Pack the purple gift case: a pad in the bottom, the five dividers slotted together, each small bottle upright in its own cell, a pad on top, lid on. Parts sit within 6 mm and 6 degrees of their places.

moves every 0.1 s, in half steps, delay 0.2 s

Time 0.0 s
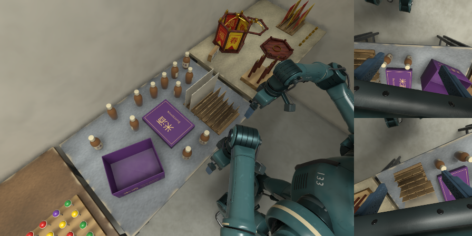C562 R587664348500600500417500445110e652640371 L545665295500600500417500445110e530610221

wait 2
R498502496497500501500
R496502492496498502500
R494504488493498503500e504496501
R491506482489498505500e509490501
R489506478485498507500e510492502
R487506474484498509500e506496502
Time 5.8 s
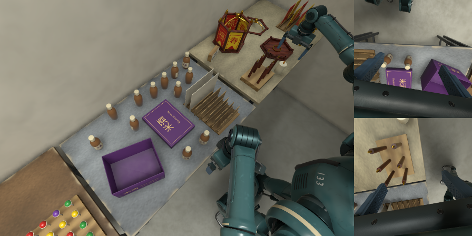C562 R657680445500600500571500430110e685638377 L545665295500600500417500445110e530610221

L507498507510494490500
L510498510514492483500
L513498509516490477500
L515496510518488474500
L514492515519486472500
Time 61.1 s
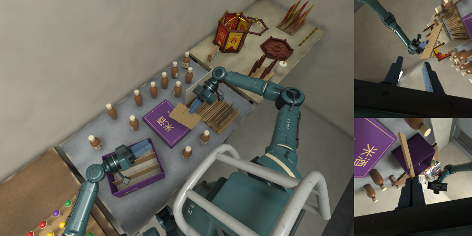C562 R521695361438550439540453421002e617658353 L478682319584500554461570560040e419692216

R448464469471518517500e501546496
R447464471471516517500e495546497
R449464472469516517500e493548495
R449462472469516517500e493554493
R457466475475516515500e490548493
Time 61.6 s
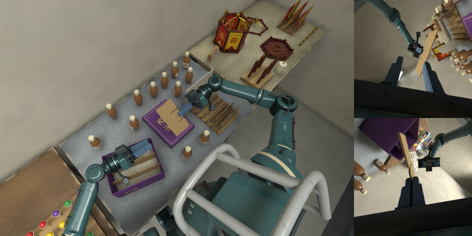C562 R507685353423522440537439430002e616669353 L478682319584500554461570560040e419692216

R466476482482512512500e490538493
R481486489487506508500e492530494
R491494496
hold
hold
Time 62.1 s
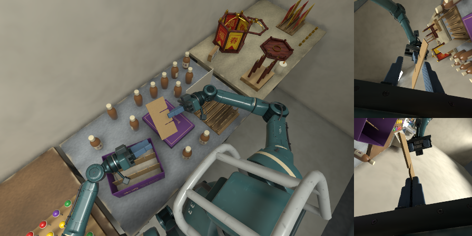C562 R496678347415499447538429440002e614681351 L478682319584500554461570560040e419692216

hold
L505506513500500500486e507516515
L511512527e512530528
L519518540
L525520549
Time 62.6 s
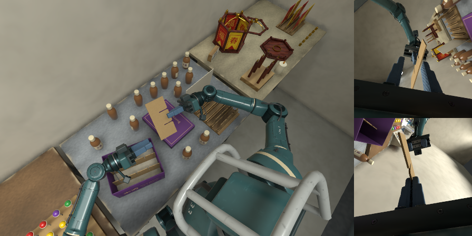C562 R496677347415499447538429440002e613681351 L479682321584500554462570560030e419693217

L531514546
L535506537
L532502524
L525500517
L514500507
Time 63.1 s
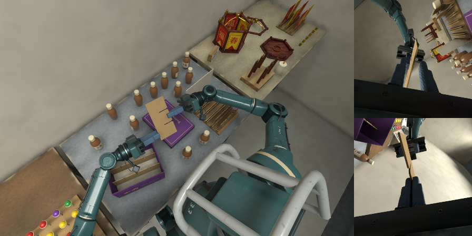C562 R496677347415499447538429440002e613681351 L487686332584499554462570560026e423699229

hold
hold
hold
L500500500500500500474
hold
hold
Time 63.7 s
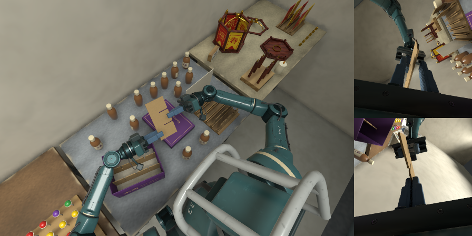C562 R496677347415499447538429440002e614681351 L489686333584499554462570560026e424700232

hold
hold
L500500500
R500500500500502500520
hold
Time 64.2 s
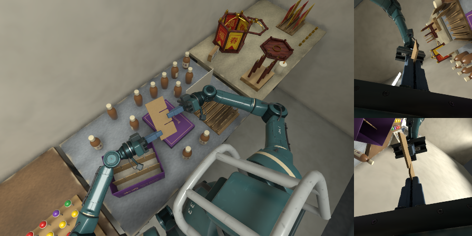C562 R496677347415499447538429440002e613681351 L489686333584500554462570560002e424700232

hold
hold
R502500501 L498500499
R512500508 L490500493
R526500515e514510490 L480500486
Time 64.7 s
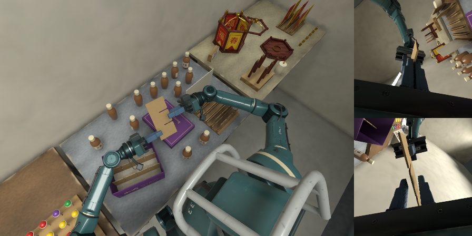C562 R496677347415499447538429440022e614681351 L489686333584499554462570560002e424700232

R542502527501498498500e523516484 L472504481492496504500
R557506534504498498503e527516482 L471506475482490509500
R562514533513492495500e522510486 L477508477475486515500
R559524527524486487500e510506492 L485510480471486517500
R553530525529484483500e504498498 L488512482471486517500
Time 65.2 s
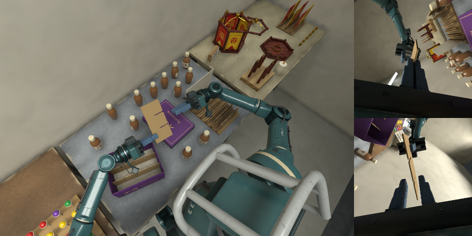C562 R505678352415501447537430439025e619683348 L484687329582506557457572554002e421695226

R552534524529484483500 L488512482471484517500
R553534522531484483500 L486510481471484517500
R555534523531484483500 L486510481473486515500e485442490
R555532523530482482500 L488510479471486514500
R553532525530482482500 L488510479470484516500
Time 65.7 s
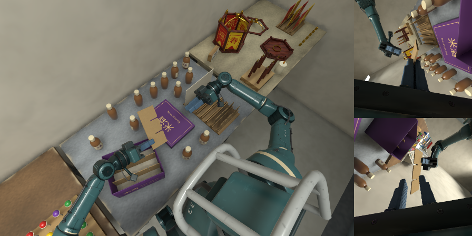C562 R520686359425527440537442428025e621682347 L480689324570533563440575527002e414678220

R553532525530484484500 L488510479471484517500
R553532525530484484500 L488510479471484517500
R555532526530484482500 L486508478471484517500
R553532525530482482500e509476501 L486508478471484517500
R555532526531482483500e512472501 L487508476471484514500
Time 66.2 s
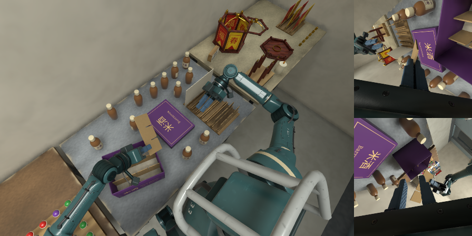C562 R535695365440554441541457419025e622677348 L477692318555559559428569499002e412667220

R556530529531484483500e511482498 L487510476471484514500
R554530528530484484500e515490493 L487510476471486517500
R554530528531484483500 L487508476471486517500
R556530529530484482500 L485506475471484517500
R556530529530484482500 L485506475471484517500
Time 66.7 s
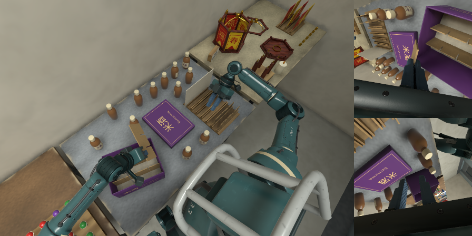C562 R550703373459578452548474416025e626672348 L474695312537580548421554471002e411661225

R554530530531484483500 L485506475471484517500
R554528530530484484500 L488506475471486517500
R554528530530482484500 L488506475471486517500e504472532
R556528532530482482500 L487504474471484517500
R554526530530484482500 L487502474473484515500
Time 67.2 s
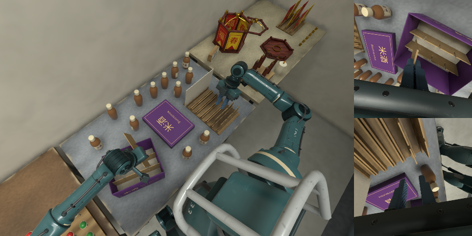C562 R566712381481595475558490419025e632669344 L470697305517595526421528446002e413654235

R552524531530486484500 L488504475473486515500
R542520524524488487500 L490504479476488513500
R532514517517490490500 L493502485484492509500
R516506509 L496500492492496504500
R503502502
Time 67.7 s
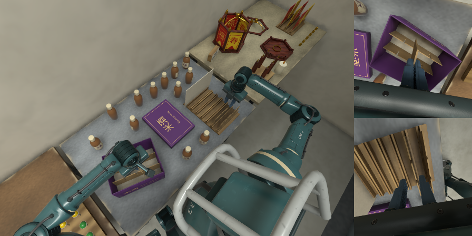C562 R579718389497600498568500427025e637668340 L467698298502600504427504432002e415650242

hold
hold
L502510501
L502520501
R500500500 L501536503501504498500
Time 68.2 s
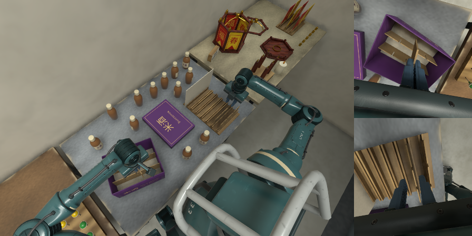C562 R580719390499600500569501428025e637668340 L467698298500600502428501431002e415650243

L499548502501508498500
L495554497500516500500
L493552493500522500500
L493540493500518500500
L496526495500512500500
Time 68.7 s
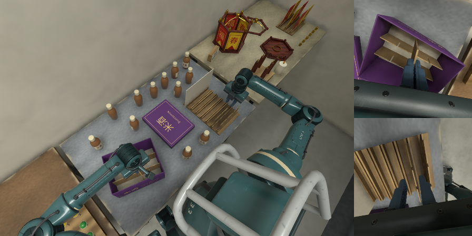C562 R580719390499600500569501428025e637668340 L466709298501600502422502438002e414655242

L498512499
L500504500500502500500
hold
hold
R498508496 L500506500
R493520493 L500514500
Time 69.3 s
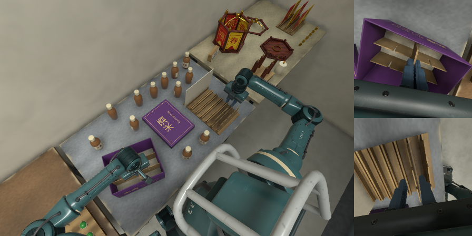C562 R580719390499600500569501428025e637668340 L465714297501600502417502444002e414658241

R485536487 L500518500
R481548482503500499500 L500520500500502500500
R486554485 L497522498500506500500
R495550494 L495524497500512500500
R498538499 L495524497500514500500
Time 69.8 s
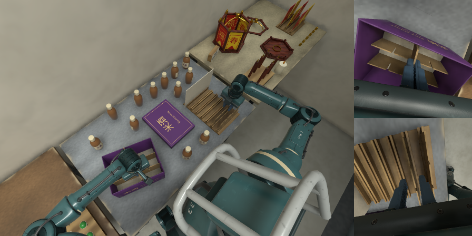C562 R577728386499600501569502428025e637669340 L465718297501600502417502445002e414660241

R500526500 L494524498500514500500
R500514500 L494524498500514500500
L495524497500514500500
L497526498500510500500e499506497
L498530499e500506500
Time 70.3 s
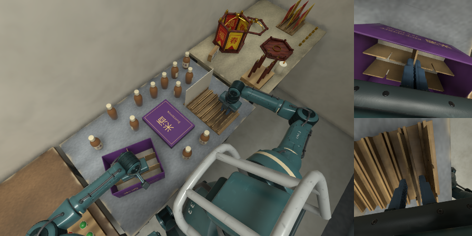C562 R577735386499600501569502428025e636672340 L464725297501600502410502456002e414663240

L498532499
L500532500
L500528500
L500524500
L500514500
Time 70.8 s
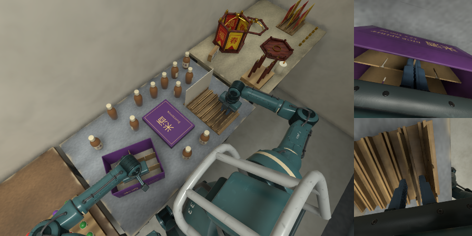C562 R577735386499600501569502428025e636672340 L463733296501600501409501459002e414666240

hold
hold
R500500500500500500475 L500500500500502500515
L500500500500502500514
hold
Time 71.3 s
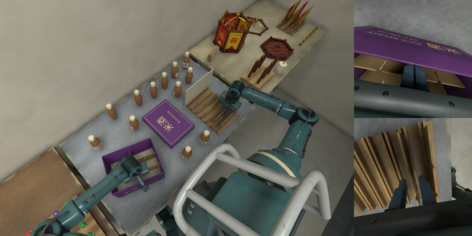C562 R577735386499600501569502428024e636672340 L463736296501600502409501459003e414668240

hold
hold
hold
R500498500 L500498500
R500488500 L500488500
R498472499499500502500 L500472500
